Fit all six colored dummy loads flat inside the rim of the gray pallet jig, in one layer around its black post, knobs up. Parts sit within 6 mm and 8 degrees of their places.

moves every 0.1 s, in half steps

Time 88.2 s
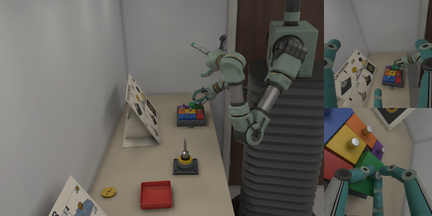C524 R544678672426559531503457590013t500485645i510506644m486508645e650671671 L547585575473510596592473528142t500582647i571459647m429459647e581647512

R499506497
R502510501
R504514501t499507497i497497499m508494496
R504516501e502498511
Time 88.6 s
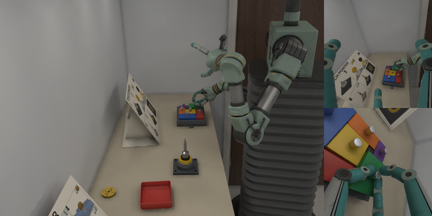C524 R544679671426559531503457590013t500485645i510506644m486508645e650671671 L547585575473510596592473528142t500582647i571459647m429459647e581647512

R504516501
R503512503
R503508503
hold
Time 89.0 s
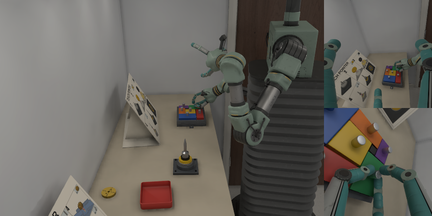C524 R544682672426559531503457590013t500485645i511506645m486508645e651671673 L547585575473510596592473528142t500582647i571459647m429459647e581647512

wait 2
R502500501t499506497i497499498m506495496
Rt500502499i499499499m502498499
Rt500499500i501500500m499500500
Rt500498500i502501500m498501500
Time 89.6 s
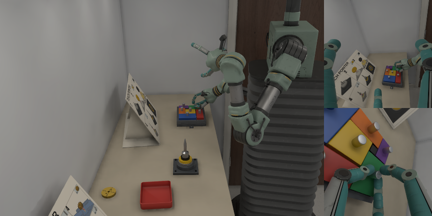C524 R544683671426559531503457590016t500483645i512506645m485509646e651671673 L547585575473510596592473528142t500582647i571459647m429459647e581647512

Rt500496500i503502500m497501500
R502494501t500496500i504502500m496502500
R502482501t500485501i513508502m489506501
R502466501t500477501i518510502m485508501
R501442503t500484501m487507501
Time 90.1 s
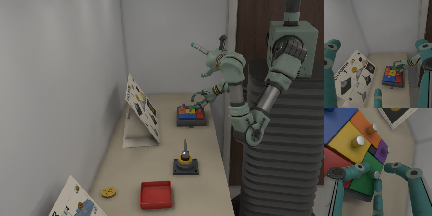C524 R544681671426559531503457590039t500470646i522513646m476514646e650671672 L547585575474510596592473528142t500582647i571459647m429459647e581647512

R501420503t500493500i510506500e463500479
R502400501e448498469
R502390501t500501500e435496458
R502388501e427492446
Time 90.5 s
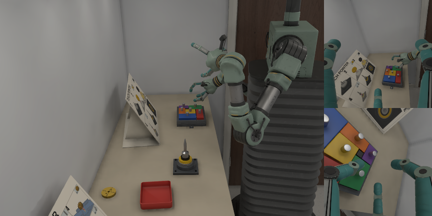C524 R544666671426559531503457590057t500463646i532518646m469518647e643671667 L547585575473510596592473528142t500582647i571459647m429459647e581647512

R504394501e423488440
R504410501e429486445
R504432501e442486456
R501458503
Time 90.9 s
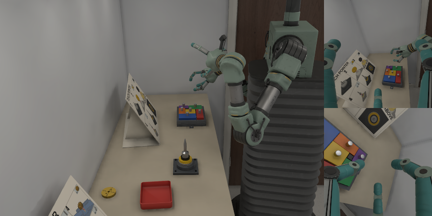C524 R544650671426559531503457590057t500463646i532518646m469518647e632669658 L547585575473510596592473528142t500582647i571459647m429459647e581647512

hold
hold
R504498501
hold
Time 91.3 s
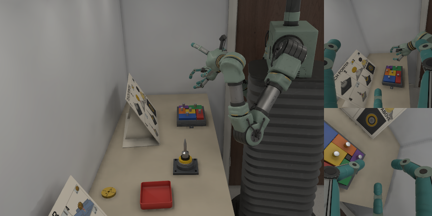C524 R544648672426559531503457590057t500463646i532518646m469518647e629669656 L547585575473510596592473528142t500582647i571459647m429459647e581647512

hold
hold
hold
hold
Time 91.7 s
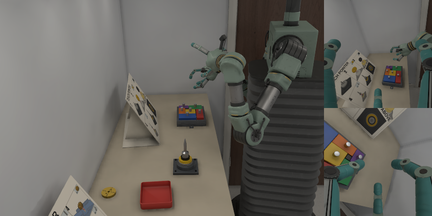C524 R544648671426559531503457590057t500463646i532518646m469518647e630669656 L547585575473510596592473528142t500582647i571459647m429459647e581647512

hold
hold
hold
hold
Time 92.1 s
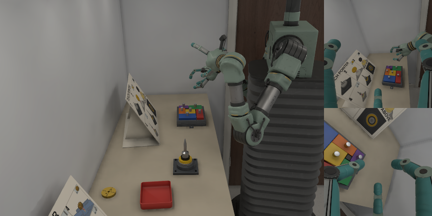C524 R544648671426559531503457590057t500463646i532518646m469518647e630669656 L547585575473510596592473528142t500582647i571459647m429459647e581647512

done
